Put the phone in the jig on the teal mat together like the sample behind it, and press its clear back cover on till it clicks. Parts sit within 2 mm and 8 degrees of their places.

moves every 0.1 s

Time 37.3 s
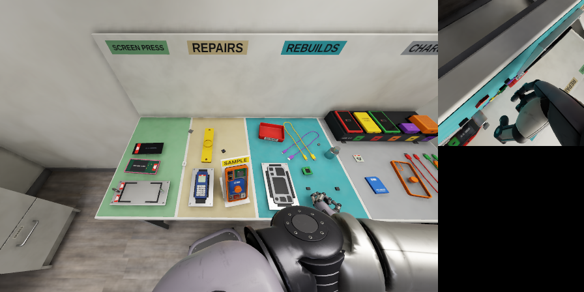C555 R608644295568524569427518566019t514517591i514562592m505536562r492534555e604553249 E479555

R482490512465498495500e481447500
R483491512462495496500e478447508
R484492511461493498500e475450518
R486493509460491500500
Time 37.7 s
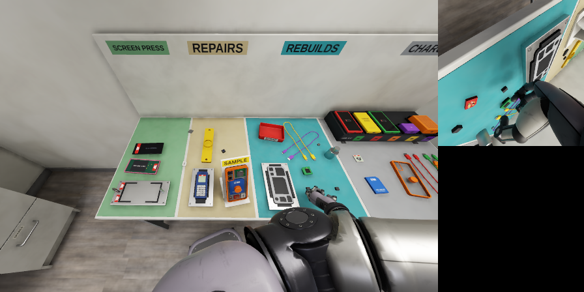C555 R603642299568547556427547549019t514517591i514562592m505536562r492534555e597535250 E479555

R488494507461489501500
R492496506461486503500
R495498505462483505500
R500499503463481507500
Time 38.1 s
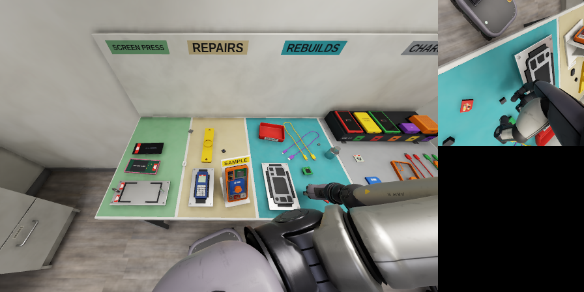C555 R600641300561568541421559518019t514517591i514562592m505536562r492534555e590525260 E479555

R505499500465479509500e512515499
R508501497468477512500e519524499
R510503495470475514500
R512505494474475516500
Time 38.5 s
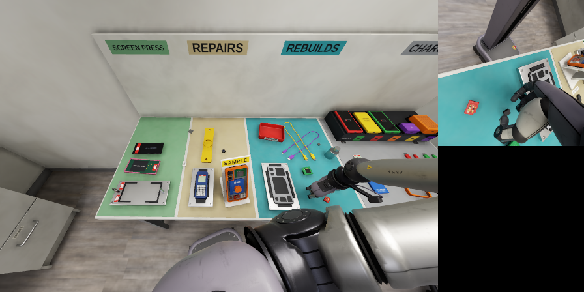C555 R602643299541589521416546470019t514517591i514562592m505536562r492534555e594531261 E479555

R514506493477474517500
R517507491481475518500
R518507490484475519500
R518508490487476518500
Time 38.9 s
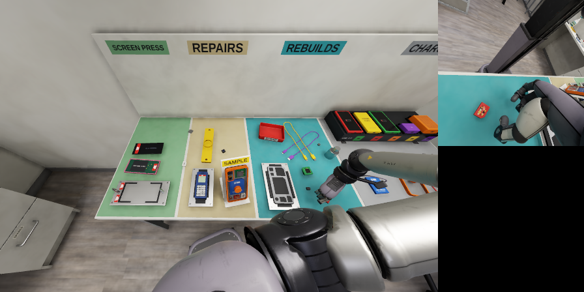C555 R607645296517598507424518438019t514517591i514562592m505536562r492534555e600542265 E479555

R517508490490479517500e507527516
R512505493494486512500e503517514
Re501509508
R501500499499497502500
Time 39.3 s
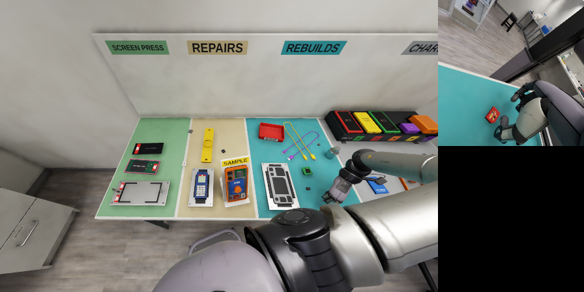C555 R611648293500600500436500423019t514517591i514562592m505536562r492534555e602549269 E479555

hold
hold
hold
R502504502500502499500t500501500i500499500
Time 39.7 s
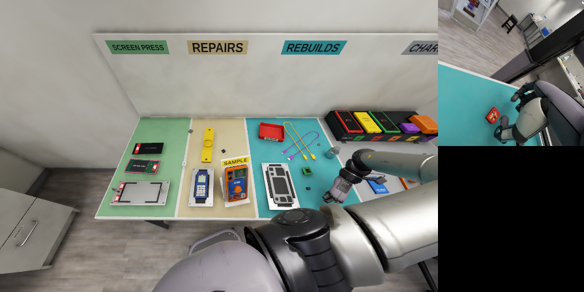C555 R611648293500600500436500423019t514517591i514562592m505536562r492534555e602549269 E479555

R505508504500503499500
R505512504500503499500
R503514503
R501512502
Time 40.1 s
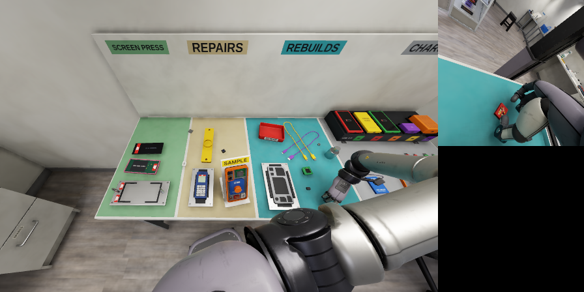C555 R613652294500600500434500425018t514518591i514561592m505536562r492534555e602553271 E479555

R499510501
R499508500
R499506500
R499504500
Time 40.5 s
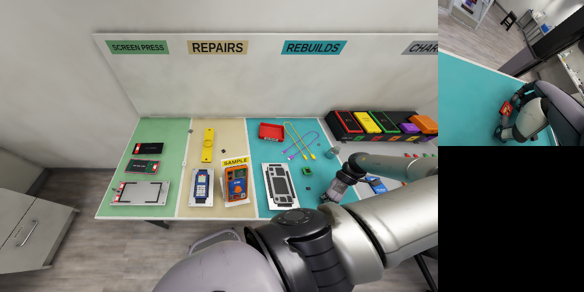C555 R613655294501600500434500425018t514518591i514561592m505536562r492534555e603555272 E479555

hold
hold
Rt501503500i501495500
Rt501504500
Ri501495500
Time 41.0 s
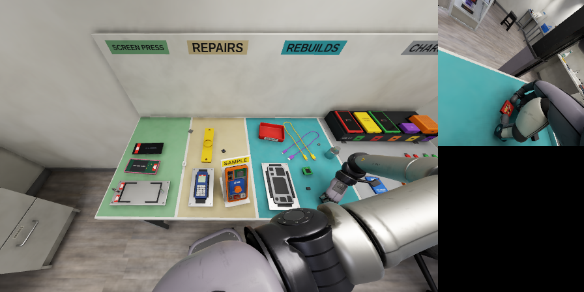C555 R613655294501600500434500425015t514519591i514558592m505536562r492534555e603556272 E479555

Rt500503500i500495500
Rt499500500i500499500
Rt499500499i500498498m500500499r500500499
Rt500502499i501496498m500500497r500500497
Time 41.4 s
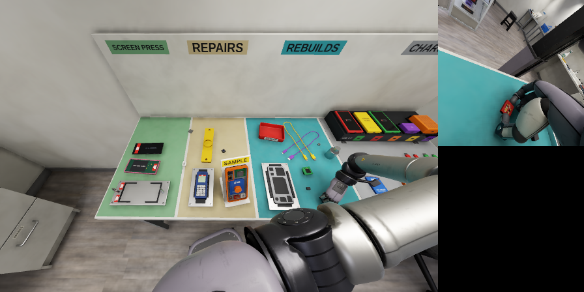C555 R613655294501600500434500425012t514521590i515555591m505536562r492534555e603556272 E479555

hold
Rt501504499m500500497
Ri500496499m500500497r500500498
Rr500500498
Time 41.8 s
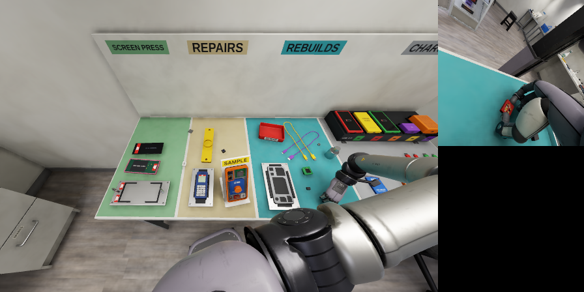C555 R613655294501600500434500425011t515522591i515555592m505537558r492534552e603556272 E479555

Rm500500497r500500498
Ri501495498r500500498
R499496500
R499489500m500501498r500501498
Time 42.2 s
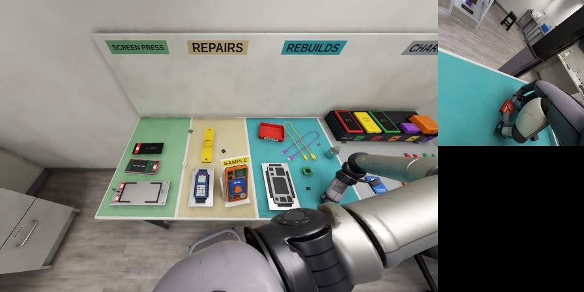C555 R613655294501600500434500425011t515522591i515555592m505537555r492534550e603555272 E479555

R496480500501502499500
R491472499501506498500
R481468499504511495500e494467482
R469468498507517491500e489458477
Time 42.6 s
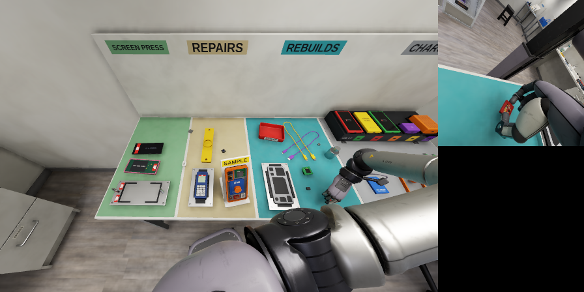C555 R611647294503600502430503429011t515522591i515555592m505538554r492535548e602549267 E479555

R455474498510523489500e486456473
R444484498512528490500e485461472
R439492498511532496500e490475472
R438497499506533504500e499495469
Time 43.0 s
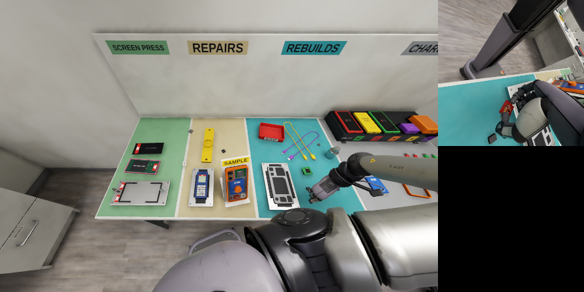C555 R593641294517598511411520458011t515522591i515555592m505538554r492535548e597535259 E479555

R440499500501532511500e507512471
R443502501496530515500e511523477
R449506501493525514500e512525487
R456512501493520511500e511524497
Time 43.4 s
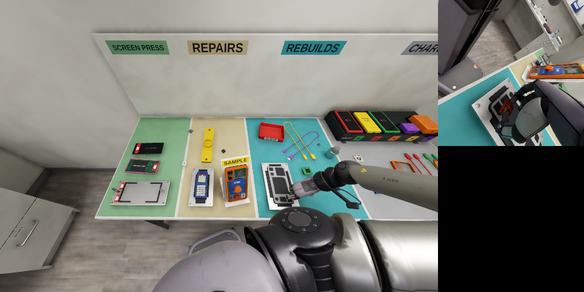C555 R574642294505600504401505490011t515522591i515555592m505538554r492535548e600540251 E479555

R467515501495514507500
R480518500
R490515500
hold
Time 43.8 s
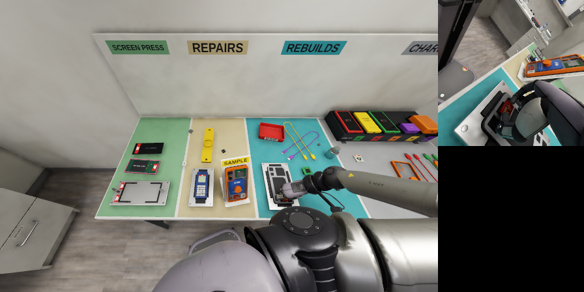C555 R567647294500600500400500499011t515522591i515555592m505538554r492535548e602546253 E479555

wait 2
R499500500
hold
R499500500499501499500
R498502501497503497500
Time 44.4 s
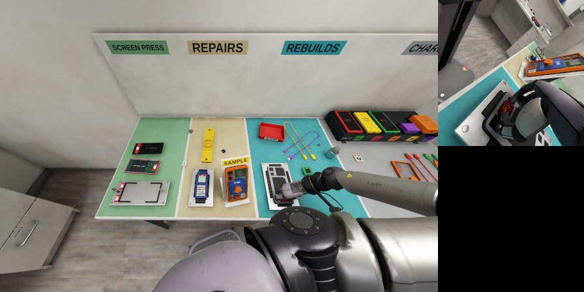C555 R567648294501600500400501500011t515522591i515555592m505538554r492535548e602546253 E479555

R497505502495505495500
R497506502495505495500
R498505501
R499503501
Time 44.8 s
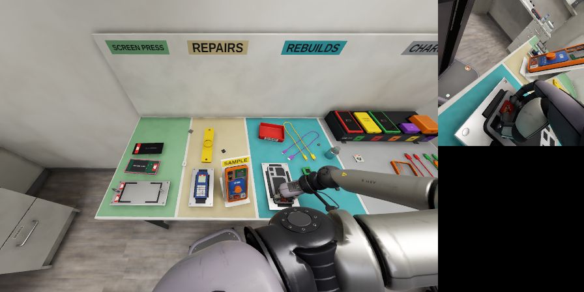C555 R567650295505600495400506504011t515522591i515555592m505538554r492535548e602546257 E479555

hold
R500501501
hold
R500501500
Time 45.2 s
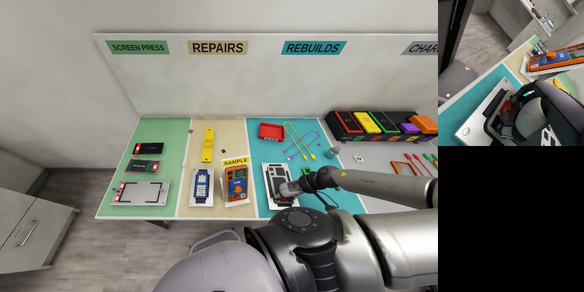C555 R567650295505600494400506504011t515522591i515554591m505538554r492535548e603546257 E479555

R500501499
hold
R499502500
R499502500
hold
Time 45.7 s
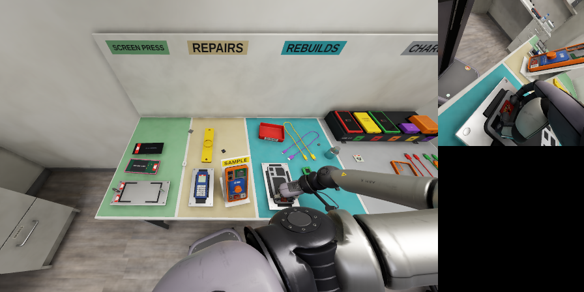C555 R567650295505600495400506504011t515522591i515554591m505538554r492536548e603546257 E479555

Rt499503498r500501500
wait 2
R499501500t499502499i500498500
Rt501500500i500499500r500499500
Rt500498500i500501500
R499499500t500497500i500503500
R499493500t499497500
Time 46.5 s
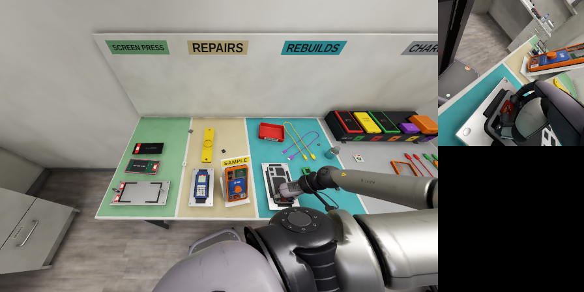C555 R567650295505600495400506504012t515521591i515555591m505538554r492535548e603546257 E479555

R501485501500501500500
R506478506502506499500i499502500m500499503r500500502
R513475512505512498500t499497500i499505500m500500505r500499504
R521479519510521496500t498492500i499510500m500499506r500499505e495492466
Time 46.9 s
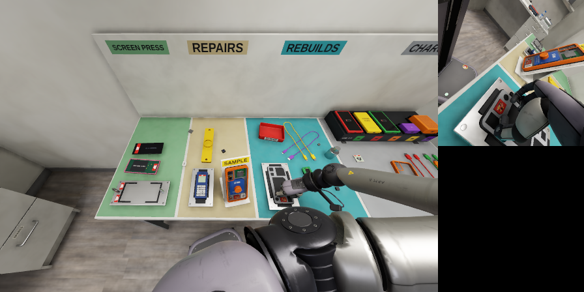C555 R569644296506600496401506510017t514518591i514559591m505537556r492535550e601543252 E479555

R527484524515528495500t498493500m500500505r500499505e495498461
R530491526518534495500i499505500
R531495526520537495500m500500502
R532498527517539498500
